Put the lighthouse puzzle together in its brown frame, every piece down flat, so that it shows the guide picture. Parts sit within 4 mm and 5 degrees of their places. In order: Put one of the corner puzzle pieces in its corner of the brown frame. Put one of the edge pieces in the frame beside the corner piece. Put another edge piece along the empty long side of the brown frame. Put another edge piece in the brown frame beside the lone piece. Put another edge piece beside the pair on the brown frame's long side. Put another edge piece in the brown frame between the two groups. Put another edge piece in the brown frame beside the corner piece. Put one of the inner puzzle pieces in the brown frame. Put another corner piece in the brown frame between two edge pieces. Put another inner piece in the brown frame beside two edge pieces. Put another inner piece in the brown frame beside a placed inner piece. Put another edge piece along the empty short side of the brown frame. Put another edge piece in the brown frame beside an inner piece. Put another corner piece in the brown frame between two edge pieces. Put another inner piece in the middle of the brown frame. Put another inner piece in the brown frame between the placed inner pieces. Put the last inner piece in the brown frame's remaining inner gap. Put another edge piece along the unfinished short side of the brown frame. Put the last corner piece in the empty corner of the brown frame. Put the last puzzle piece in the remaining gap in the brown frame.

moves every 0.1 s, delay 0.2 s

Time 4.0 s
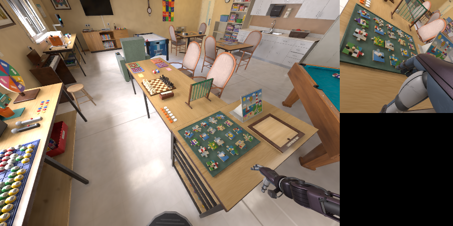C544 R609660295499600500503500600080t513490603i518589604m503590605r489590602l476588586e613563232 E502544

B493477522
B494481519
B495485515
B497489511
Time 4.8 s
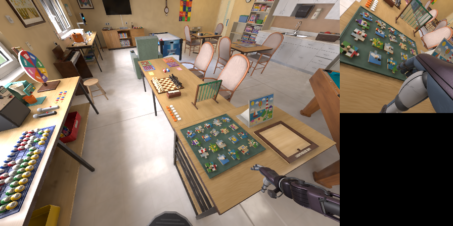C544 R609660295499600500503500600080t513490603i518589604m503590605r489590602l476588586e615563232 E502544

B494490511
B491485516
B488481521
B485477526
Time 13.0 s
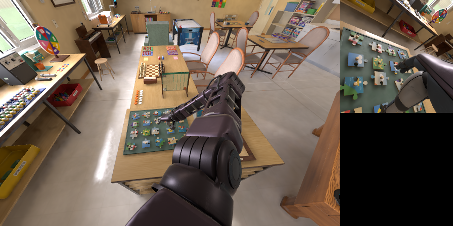C548 R491657361499600502414498551080t513489603i520589604m505590605r492534556l482533551e550561335 E440548

R488484516506502500500
R488482518506502500500
R489480519506503500500
R491477521507504500500e496492503
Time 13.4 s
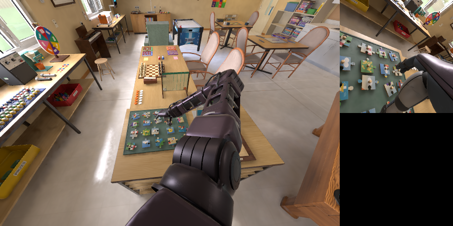C548 R486651368499599510415493552080t513489603i520589604m505590605r492534556l482533551e549559335 E440548

R492475521507504500500
R494473522507504500500
R496472522507505499500
R498470522507506498500
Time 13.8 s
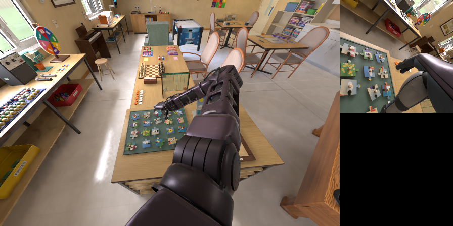C548 R483642377499598519418488556080t513489603i520589604m505590605r492534556l482533551e547556337 E440548

R501470520506506498500
R504469519505506498500e509491495
R508469518504507498500e521507491
R510470515503507498500e527518489
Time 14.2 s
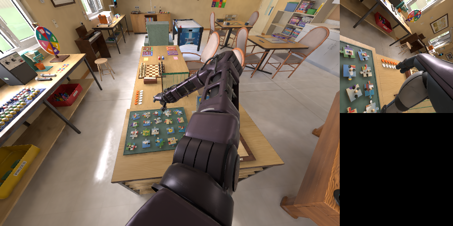C548 R483630387503596528422485561080t513489603i520589604m505590605r492534556l482533551e543546338 E440548

R512471514502506498500e520510491
R514470513501506497500e516504492
R516471511500507497500e514499492
R517475507499506497500e512499493
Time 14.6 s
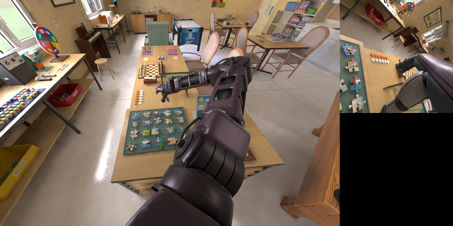C548 R487618394508595530428485567080t513489603i520589604m505590605r492534556l482533551e551548334 E440548

R516479504498504497500e510501494
R515482501496503498500e510503494
R514486498495502499500e510505494
R512489495494500500500e511506493
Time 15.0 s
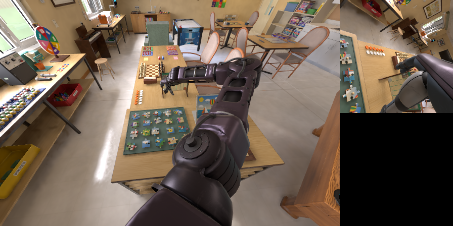C548 R495608397515595527432489573080t513489603i520589604m505590605r492534556l482533551e556547331 E440548

R510491493493499501500e511509493
R507493491493498502500e510511494
R504495489493497502500e508511495
R502497489493496503500
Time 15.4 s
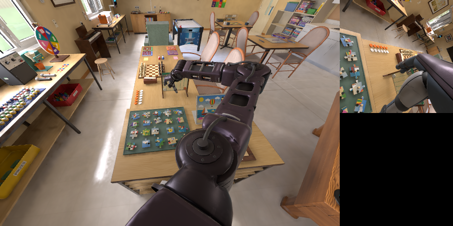C548 R500604395514597519432496573080t513489603i520589604m505590605r492534556l482533551e561549328 E440548

R499498488493495503500
R497498489494495504500
R496498489494495504500
R496498489495495504500
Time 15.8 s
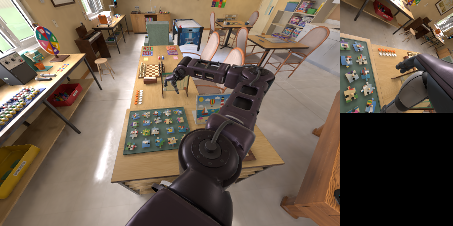C548 R501603390509599510428500569080t513489603i520589604m505590605r492534556l482533551e564552326 E440548

R495498490495495503500
R495499491496495503500
R495499492497496503500
R495499494498496502500
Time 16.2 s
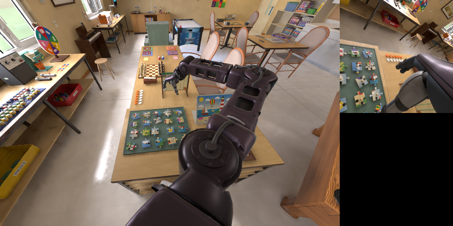C548 R499602386503600503423501564080t513489603i520589604m505590605r492534556l482533551e565552325 E440548

R496499495498497502500
hold
hold
hold
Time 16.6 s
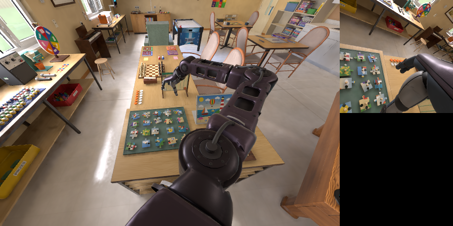C548 R498602384500600500420500560080t513489603i520589604m505590605r492534556l482533551e565552325 E440548

hold
hold
R498499498
hold
R498499498
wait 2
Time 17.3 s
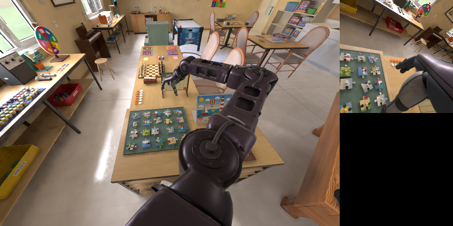C548 R497602383500600500420500560080t513489603i520589604m505590605r492534556l482533551e565552325 E440548

hold
R499500499
R499503499e500504500
R499507499e500508500
R499511499e500512500
R499515499e500516500
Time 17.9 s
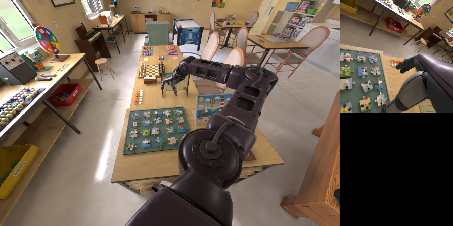C548 R497602383500600500420500560080t513489603i520589604m505590605r492534556l482533551e565552325 E440548

R499519499e499519500
R499522499e499523501
R499525499e499524501
R499529499e499524501
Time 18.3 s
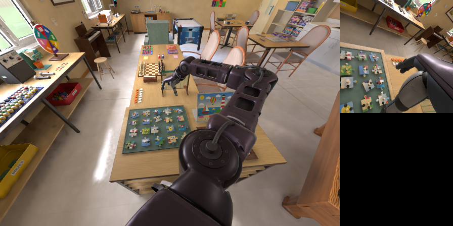C548 R497602383500600500420500560080t513489603i520589604m505590605r492534556l482533551e565552325 E440548

R499526499e499523501
R499523499e499523501
R499521499e500522500
R499520499e500522500
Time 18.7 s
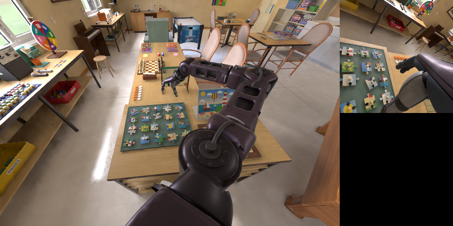C548 R497603383500600500420500560080t513489603i520589604m505590605r492534556l482533551e565552325 E440548

R499521499e500522500
R499522499e499522501
R499521499e499521500
R499521499e499523500
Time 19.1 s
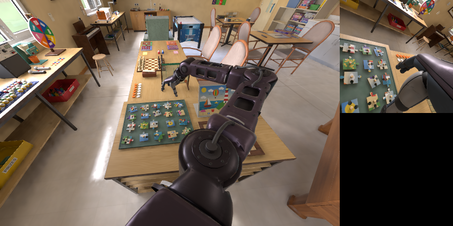C548 R497603383500600500420500560080t513489603i520589604m505590605r492534556l482533551e565552325 E440548

R499523499e500524500
R499523499e499524500
R499522499e500524500
R499522499e500524500
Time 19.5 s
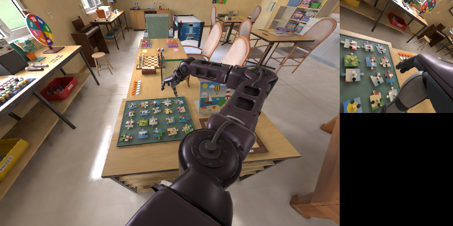C548 R497603383500600500420500560080t513489603i520589604m505590605r492534556l482533551e565552325 E440548

R499523499e499523500
R499524499e499523501
R499523499e499524501
R499523499e500524500
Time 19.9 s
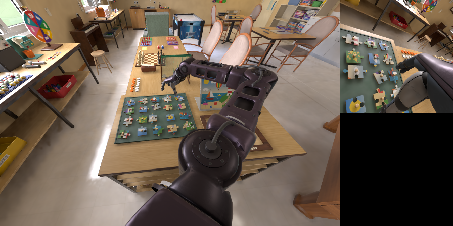C548 R497603383500600500420500560080t513489603i520589604m505590605r492534556l482533551e565552325 E440548

R499522499e500524500
R499523499e500524500
R499522499e500524500
R499522499e500523500
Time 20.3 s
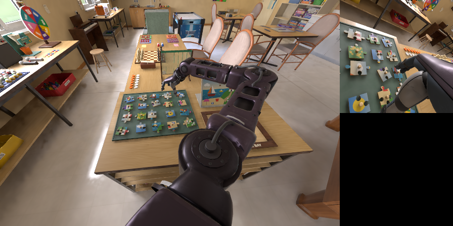C548 R497603383500600500420500560080t513489603i520589604m505590605r492534556l482533551e565552325 E440548

R499522499e499522500
R499523499e499523501
R499524499e499524500
R499524499e500525500
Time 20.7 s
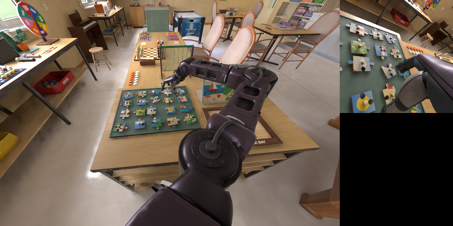C548 R497603383500600500420500560080t513489603i520589604m505590605r492534556l482533551e565552325 E440548

R499522499e500524500
R499519499e500523500
R499515499e500521500
R499511499e500516500
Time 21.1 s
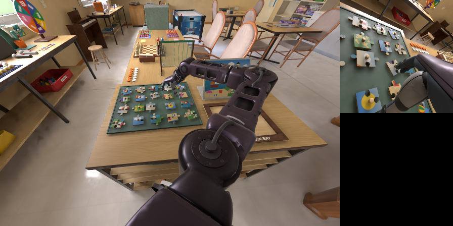C548 R497603383500600500420500560080t513489603i520589604m505590605r492534556l482533551e565552325 E440548

R500507499e500509500
hold
hold
hold
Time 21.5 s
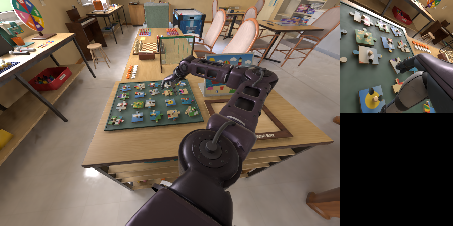C548 R497601383500600500420500560080t513489603i520589604m505590605r492534556l482533551e565552325 E440548

R499505500t500511501i500486501m500488500
R499511499t500512501i500485501
R500519499t500514501i500488500m500488500
R500523499t500512500i500489500m500488500
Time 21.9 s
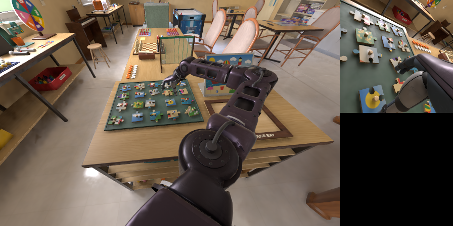C548 R498603384500600500420500560074t513495604i520580606m505583605r492534556l482533551e565552325 E440548

R500520499t500512500i500488500m500488500
R499514499t500512500i500489500m500488500
Rt500505500i500498500m500498500r500500499
R499502499t501519496i499492498m500491497r500500498l500500498
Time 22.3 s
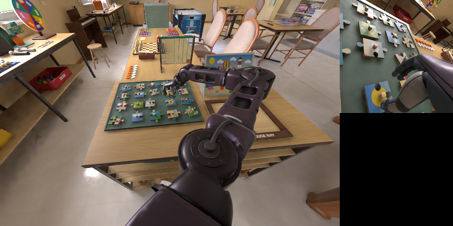C548 R498611383500600500420500560043t513511605i520565606m505568605r492534556l482533551e564552326 E440548

Rt500501500i500499500m500498500r500499500l500500499
R500500499500500499500t501514497i499490498m500490498r500500499l500500499
Rt499494501i501502501m500500501r500500501l501500501
Rm500501501
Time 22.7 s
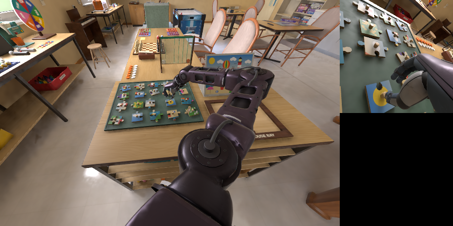C548 R498612383500600500420500560026t513522604i519560605m505561604r492534555l482533549e564552326 E440548

R500503500t499499501i501498501m500497501
R503509500501500500500m500496500
R504514500i500494500m500495500
R503516500t500504500i500494500m500495500
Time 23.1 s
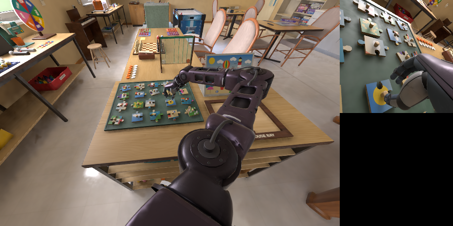C548 R498613384500600500420500560024t512521604i520557606m505558605r492534556l483533550e564552326 E440548

R501515500i500494500
R500512499t500503500i500494500m500495500
R499507499t500503500i500494500m500495500
Rt500504500i500494500m500495500
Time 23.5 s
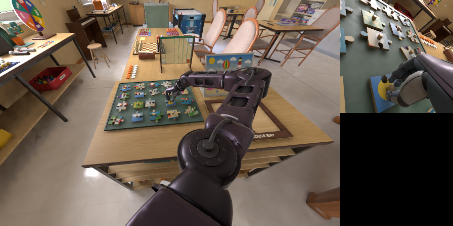C548 R499619384500600500420500560013t512526604i520550606m505552605r492534556l483533550e563553326 E440548

Rt500504500i499494499m500495500
Rt500499500i499497499m500497500
Rt501504499i499497499m500498499r500500499l500500499
Rt501505498r500500498l500500498
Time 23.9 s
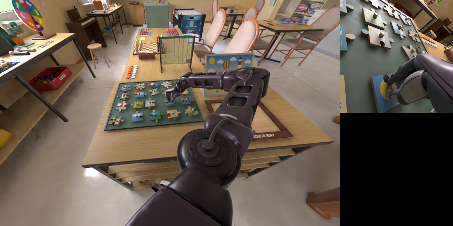C548 R499621384500600500420500560005t512528605i520544606m505547606r492534556l483533550e563553327 E440548

Rr500500497
R500499499l500500498
R499493499r500500498
R500487499500501500500r500501498l500501499
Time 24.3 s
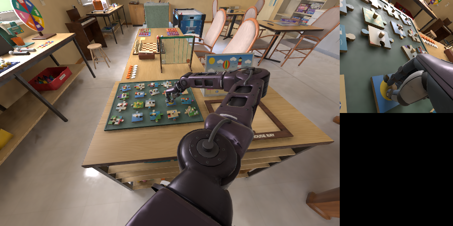C548 R499621384500600500420500560005t513528604i520544606m505547605r492534553l482533548e563553327 E440548

R504481498500506500500
R510478496500513500500
R519481494500525500500e518498484
R527487492500535500500
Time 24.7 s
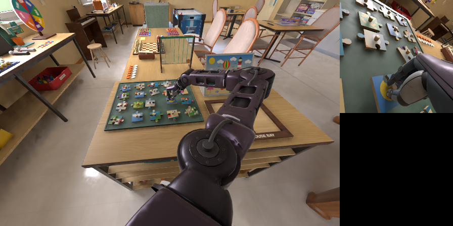C548 R501615383500600500424500565005t513528604i520544606m505547605r492535551l482534547e565552325 E440548

R531492491500541500500
R532495491500543500500
R532497491500544501500e511503488
R533498491500544500500
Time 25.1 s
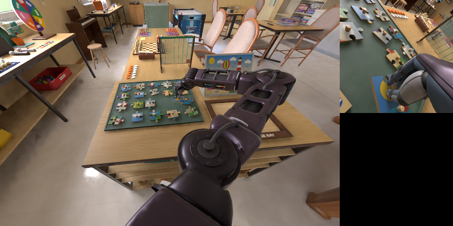C548 R512610381500600500464500593005t513528604i520544606m505547605r492535551l482534547e572551318 E440548

R534499491500544500500e502495497
R534500491500544500500e496483503
R533500491500544500500e491474507
R533500491499545499500e488473510
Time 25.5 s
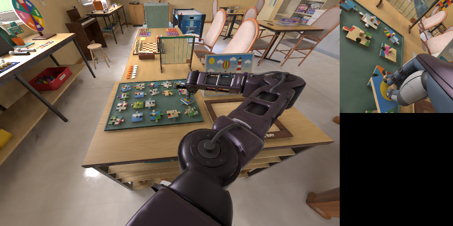C548 R527609377499600501526499597005t513528604i520544606m505547605r492535551l482534547e575550315 E440548

R532500491499545499500e485472511
R532500491499544500500e481469512
R533501491499544500500e480470511
R533500491499544500500e480474510
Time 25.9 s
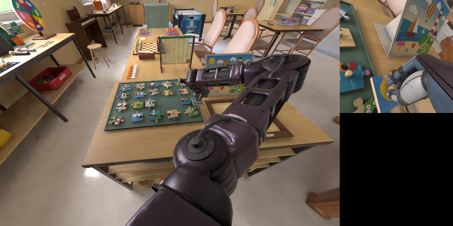C548 R541609374500600501578500563005t513528604i520544606m505547605r492535551l482534547e571539317 E440548

R533500491500544500500e481482510
R533500491500544500500e482486510
R533500491499544500500e481489511
R533500491499543500500t500504499i500498499m500498498l500500499e479491512
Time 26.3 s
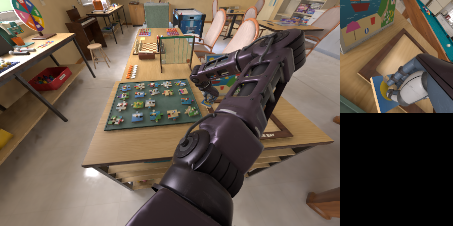C548 R555609370499600501600501504005t513528604i520544606m505547605r492535551l482534547e563528321 E440548

R530500492500539499500e480496513
R526500493500534499500e483500512
R518502495500525500500e488504510
R511503496500516500500e491506509
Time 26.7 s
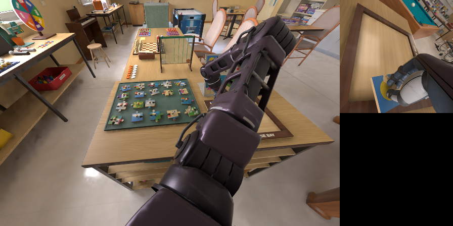C548 R568610367500600500585500448005t512528604i521544605m505547605r492535551l482534546e555524325 E440548

R505502497500508500500e495504505
hold
hold
hold
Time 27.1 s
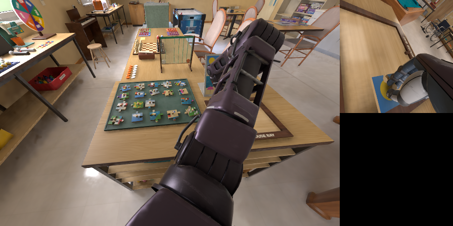C548 R573611366500600500572500431005t512528604i521544605m505547605r492535551l482534546e552525328 E440548

B503498500
B511491501
B518486502
B517486502
B509492501
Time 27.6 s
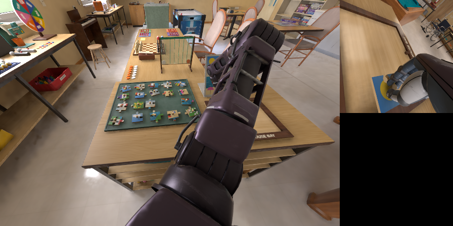C548 R573610366500600501573501431005t512528604i521544605m505547605r492535551l482534546e551525330 E440548

hold
hold
hold
hold
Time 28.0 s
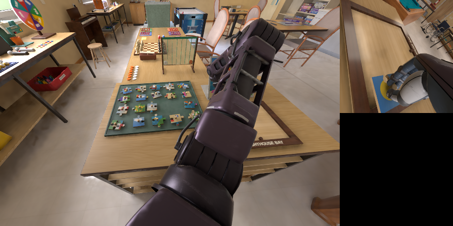C548 R573611365500600500573500431005t512528604i521544605m505547605r492535551l482534546e552525327 E440548

hold
hold
hold
R501501500
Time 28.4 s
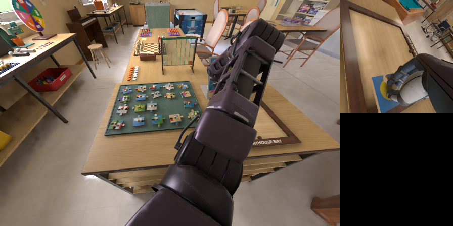C548 R573611366500600500573500431005t512528604i521544605m505547605r492535551l482534546e552525328 E440548

R503504501e497506505
R504505502500501500500e495506506
R504504502e496506505
hold
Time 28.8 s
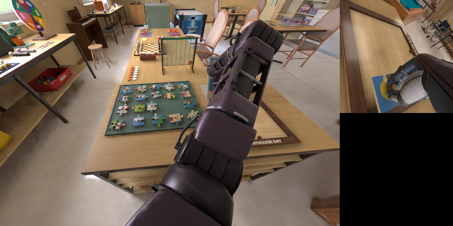C548 R574612366500600500573500431005t512528604i521544605m505547605r492535551l482534546e551526329 E440548

hold
hold
hold
R499502499500500499500
R499504499501500498500
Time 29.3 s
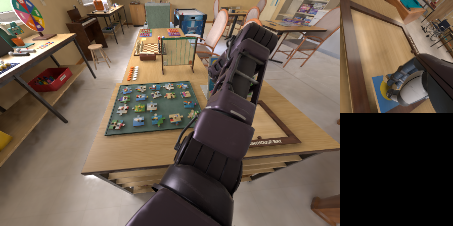C548 R575613367500600500572500431005t512528604i521544605m505547605r492535551l482534546e550527330 E440548

R499505499501500497500
R499505499501500497500e494503504
R499506499e493504505
R498505500501500499500
